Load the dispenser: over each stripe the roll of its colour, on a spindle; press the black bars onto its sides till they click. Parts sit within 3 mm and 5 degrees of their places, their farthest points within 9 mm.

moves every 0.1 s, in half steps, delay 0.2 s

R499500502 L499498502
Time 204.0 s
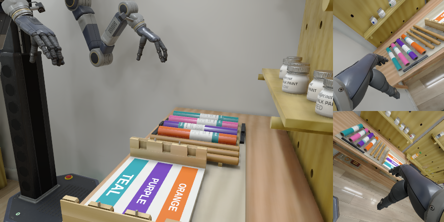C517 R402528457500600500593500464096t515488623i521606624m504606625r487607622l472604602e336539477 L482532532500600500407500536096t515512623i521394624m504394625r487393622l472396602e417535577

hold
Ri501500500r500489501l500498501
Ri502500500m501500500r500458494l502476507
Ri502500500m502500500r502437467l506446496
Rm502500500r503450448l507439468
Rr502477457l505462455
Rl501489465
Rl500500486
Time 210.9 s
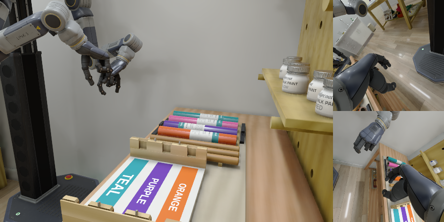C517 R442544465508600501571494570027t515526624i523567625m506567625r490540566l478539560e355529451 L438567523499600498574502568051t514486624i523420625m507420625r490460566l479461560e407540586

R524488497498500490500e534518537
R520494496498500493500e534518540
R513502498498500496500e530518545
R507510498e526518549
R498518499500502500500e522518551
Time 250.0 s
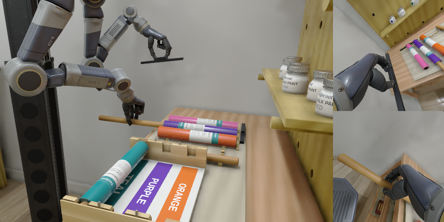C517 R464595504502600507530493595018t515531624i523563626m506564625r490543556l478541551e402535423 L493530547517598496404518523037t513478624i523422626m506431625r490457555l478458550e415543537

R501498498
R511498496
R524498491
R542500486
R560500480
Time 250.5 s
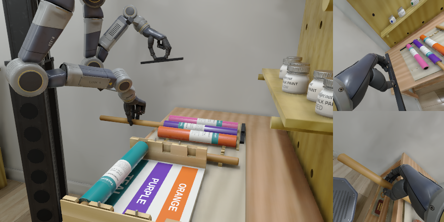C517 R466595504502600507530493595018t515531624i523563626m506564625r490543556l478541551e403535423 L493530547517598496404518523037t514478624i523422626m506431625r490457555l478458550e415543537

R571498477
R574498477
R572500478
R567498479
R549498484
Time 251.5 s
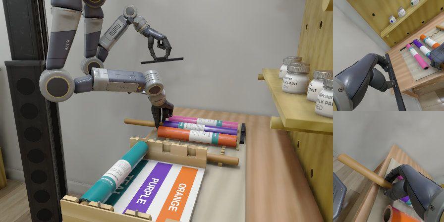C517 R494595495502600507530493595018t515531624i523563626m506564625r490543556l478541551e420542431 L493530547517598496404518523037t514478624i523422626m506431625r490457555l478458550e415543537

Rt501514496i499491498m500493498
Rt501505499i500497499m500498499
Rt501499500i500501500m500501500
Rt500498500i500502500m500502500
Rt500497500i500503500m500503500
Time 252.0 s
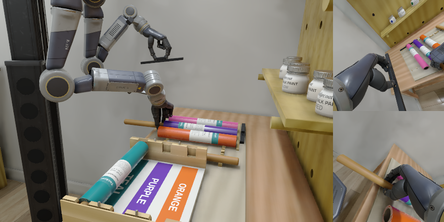C517 R494595495502600507530493595019t514530624i524563626m506564625r490543556l478541551e420542431 L493530547517598496404518523037t514478624i523422626m506431625r490457555l478458550e415543537

Rt500497500i500504500m500504500
Rt500489500i500512500m500512500r500498504l500500503
Rt501488500i500512500m500511500l500499503
Rm500508500r500498507l501498506
Rm500503500r500500504
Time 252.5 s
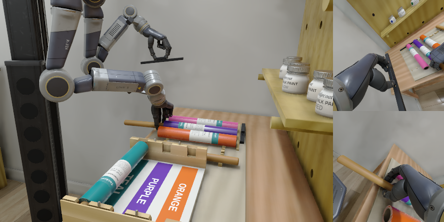C517 R494595495502600507530493595037t514522624i524573626m506574625r490542558l478541552e420542431 L493530547517598496404518523037t514478624i523422626m506431625r490457555l478458550e415543537

Rr500500504l500500503
Rl500500502
R497500500r500500502 L500500497
R486496504497500500500 L507512492t503481495m501500500
R468492509494500500500r500499501l501500501 L518528486500500503500
R442488518494500500500r500499501 L532548475500500506500
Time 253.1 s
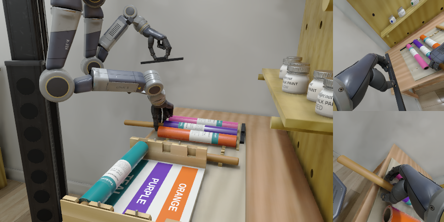C517 R493595495502600507530493595049t515515624i524579626m506579625r490541565l478539559e419541430 L493531547517598496404518522037t514478624i523422626m506431625r490457555l478458550e414543537

R421488524 L546566466500500506500
R410492527 L550576461500500506500
R406496529 L553578458500500506500
R403496529e453478478 L555580458500498506500
R404496528e455478482 L557580459500498506500
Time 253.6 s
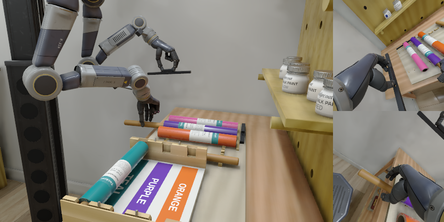C517 R477593500502600504530496595049t515515624i524579626m506579625r490540566l479539559e410539425 L503545540512599496403513523037t514478624i523422626m506431625r490457555l478458550e411543537

R413500520500500500500e459476483 L556578461500500506500
R423504509 L554578460499500504500
R438514488 L553580461499500504500
R458522469 L549580466500500506500
R492516469 L535578475
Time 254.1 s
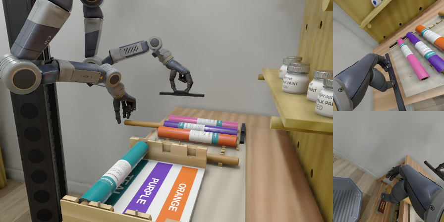C517 R452593507502600503530496595049t515515624i524579626m506579625r490540566l479539559e398532420 L518568529505600496403506522037t514478624i523422626m506431625r490457555l478458550e418543540

R524506476 L518576486499498502500
R548502478 L507564495
R564500479 L501546498
R576498477 L499532502
R583496475 L497520500t503484497i499516498m500499501
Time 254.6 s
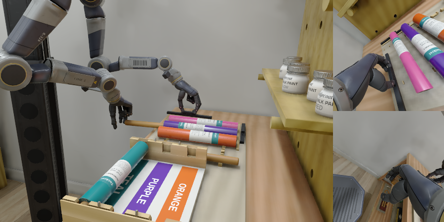C517 R453596499502600504530496595049t515515624i524579626m506579625r490540566l479539559e397530416 L526589523501600496402502522037t514478624i523422626m506431625r490457555l478458550e424543541

R585496473 L499508502t503487498i499514498m500498501
R585498473 Lt503487497i498516497
R581498475
R571498477 L497500500
R553498482
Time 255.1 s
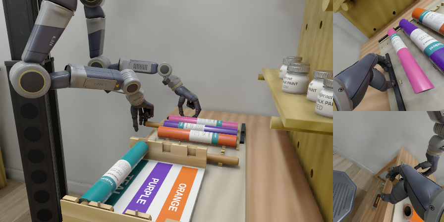C517 R476596492501600504530496595049t515515624i524579626m506579625r490540566l479539559e408537421 L526594523502600496402503522037t515478624i524422626m506430625r490457555l478458550e423543541

R533498489
R519498493
R512500495
R505500497
R501496498
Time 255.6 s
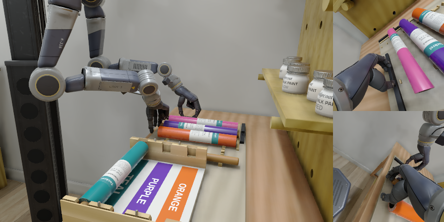C517 R490595488501600504530496595049t515515624i524579626m506579625r490540566l479539559e416540427 L526595523502600496402503522038t515479624i524422626m506430625r490457555l478458550e423543541

R497484500
R496468502
R496448502
R503434503
R531446498
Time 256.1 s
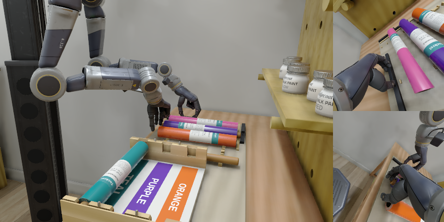C517 R490592488502600504530496595049t515515624i524579626m506579625r490540566l479539559e416540427 L526595523502600496402503522038t515479624i524422626m506430625r490457555l478458550e423543541

R563468492
R583486490503500500500
R591498490
R594500487
R594500487501500498500
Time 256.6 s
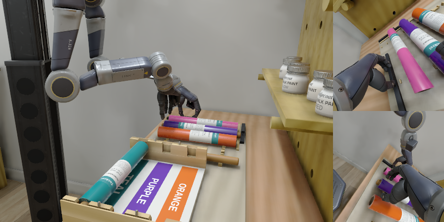C517 R502580487502600504530495595049t515515624i524579626m506579625r490540566l479539559e426543433 L526595523502600496402503522038t515479624i524422626m506430625r490457555l478458550e423543541

R591500487
R586498487501500498500
R563498492501500498500
R538498496501500498500
R515498498
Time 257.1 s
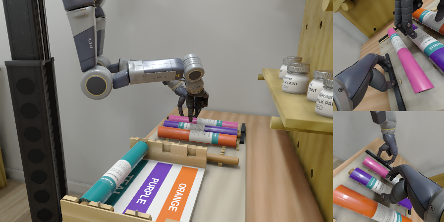C517 R529581483502600506529494595049t515515624i524579626m506579625r490540566l479539559e449541441 L526595523502600496402503522038t515479624i524422626m506430625r490457555l478458550e423543541

hold
R497500500
hold
hold
hold
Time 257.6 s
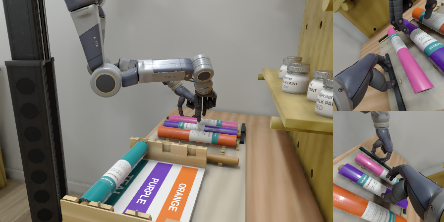C517 R534581483502600506529493595049t515515624i524579626m506579625r490540566l479539559e453540442 L526595523502600496402503522038t515479624i524422626m506430625r490457555l478458550e423543541

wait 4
R498516499
R497534500
R497546500
R497550500
R498542499501500498500
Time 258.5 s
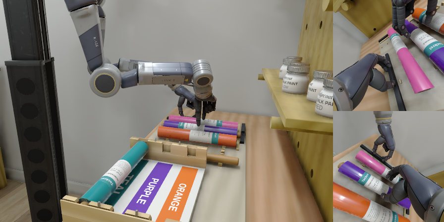C517 R534586483502600506529493595049t515515624i524579626m506579625r490540566l479539559e453540442 L526595523502600496402503522038t515479624i524422626m506430625r490457555l478458550e423543541

R498528499
R498514499
hold
hold
R499498502
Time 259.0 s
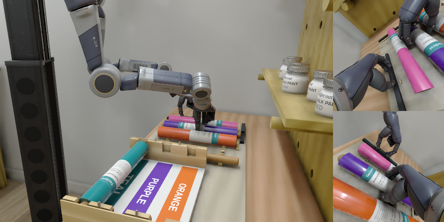C517 R534595483502600507529493595049t515515624i524579626m506579625r490540566l479539559e453540442 L526595523502600496402503522038t515479624i524422626m506430625r490457555l478458550e423543541

Rt500504500i500495500m500496500 Lt502490498i498511498m501499500
Rt500505500i500494500m500495500 Lt501497500i499504500m500499500
Rt500505500i500494500m500495500 Lt500501500i500499500
Rt500504500i500494500m500495500 Lt500502500i500498500m500497500
Rt500499500i500499500m500495500 L500500500t500503500i500497500m500496500
Rt500506499i499495499m500497499 Lt500504500i500496500m500495500
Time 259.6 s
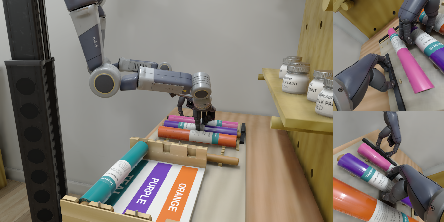C517 R534595483503600507529493595040t515518624i524573626m506574625r490540566l479539559e453540442 L526595523502600496402503522041t515481624i524420626m506430625r490457555l478458550e423543541

Rt501515497i499492498m500495498r500500497l500500498 Lt500508500i500496499m500489500r500502504l500502504
Rt501522495i499489497m500492497 Lt500508500i500500499m500492500l500501503
Rr500500497l501500497 Lt500507500r500502507l501502506
Ri499488497m500491497r500500497 Li500502500r500501504l501501503
R498496499l501501498 L497496500t501503500
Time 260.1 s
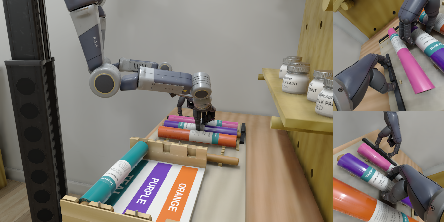C517 R534595483503600507529493595038t515520624i524572625m506573625r490540563l479539557e453540442 L527595523502600496402503522055t515488624i524418625m506419625r490459560l478460554e423543541

R498482499r500500497l500500498 L497482500r500500502l500500502
R498464499 L499466502501502498500t500498500
R500436500t502521496i499489498r500501497l500500498 L500452500501504498500t500497500r500500502
R497410497500502500500 L498446499500508500500r500500502l501500502
R492404488500506500500r500501498l500501498 L498454499498520499500
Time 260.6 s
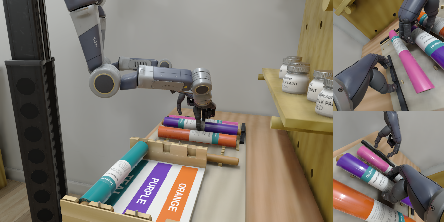C517 R534589483503600507529493595038t515519624i524572625m507572625r490540560l479540554e452540442 L526590523502600496403503523056t515490624i524419625m506419625r490459564l478461558e423543541

R487418473500512503500 L500466500498530499500
R477442450500522503500 L500470500500534500500
R469466433499530502500r500501499l500501499 L498470499500536500500
R464486426499534502500 L498470499500536500500
R465496424500536503500 L498468499501536498500
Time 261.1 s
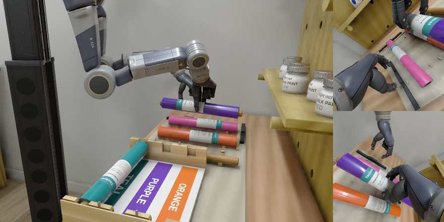C517 R529568472503600506545493589037t515520624i524572626m507572625r490541557l478541552e446542440 L527578523501600495413503549055t515488624i524419625m506419625r490459566l479461559e429542542

R464498423500536503500t503521495r499501499 L498468499501538498500
R464498423499534502500 L500470500500538500500
R465500424499534502500 L500472500500536500500
R465500424499536502500 L499470502500536500500
R464498423497534503500 L497470500500536500500
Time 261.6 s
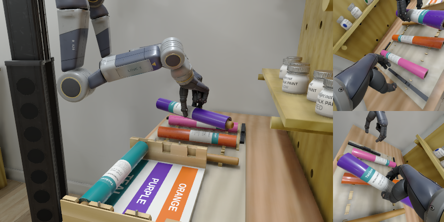C517 R520568453503600505570494571038t516520624i524572626m507572625r490542556l478542551e432543437 L527571523501600496433504574055t515488624i524419625m506419625r490459566l479461559e436541545

R464498423497534503500 L498470499500536500500
R464498423499536502500 L500470500500536500500
R464498423499536502500 L500468500498536499500
R464498426499534502500 L498470499500536500500
R464498426499534502500 L498470499500538500500
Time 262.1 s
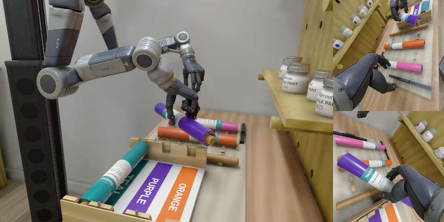C517 R511568431503600503590496543038t516520624i524572626m507572625r489542556l478542551e419541437 L527562523500600496463504593055t515488624i524419625m506419625r490459566l479461559e447537549

R464498423499534502500 L500468500500538500500
R464498423497536503500 L499470502500536500500
R465498424497536503500 L497470500500536500500
R465498424499534502500 L498470499501536498500
R465498427499534502500 L500470500501536498500
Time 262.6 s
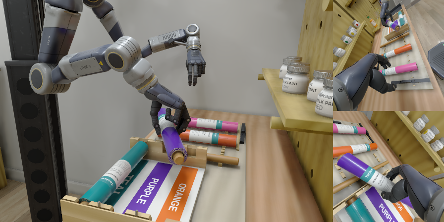C517 R501568410501600501599498510038t516520624i524572626m507572625r489542556l478542551e411539440 L527554523499600496498504600055t515488624i524419625m506419625r490459566l479461559e459531552

R467498431499532502500 L500472500498534499500
R471498440499528502500 L498478499500524500500
R475498449499522502500 L497486500500516500500
R479504457499520502500
R481512464499518502500
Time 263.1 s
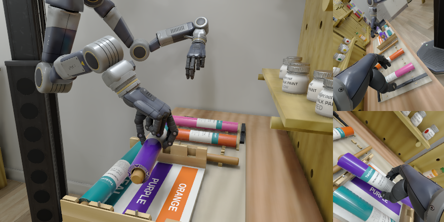C517 R492568389500600501598500479037t516520624i524572626m507572625r489542556l478542551e413540443 L527547522499600497529503596055t515488624i524419625m506419625r490459566l479461559e469523554

R489520479500510500500 L497498500500500500500
R495524490
R497516497
hold
hold
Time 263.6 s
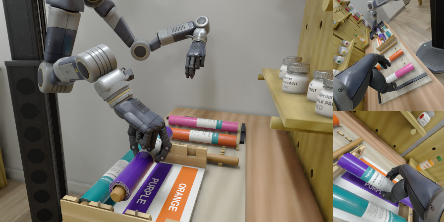C517 R489574384500600501596500470037t516520624i524572626m507572625r489542556l478542551e414540444 L527547522499600497530504595055t515488624i524419625m506419625r490459566l479461559e469523554

hold
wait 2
R500508506497502500500
R502518507
R500526506
R499530502
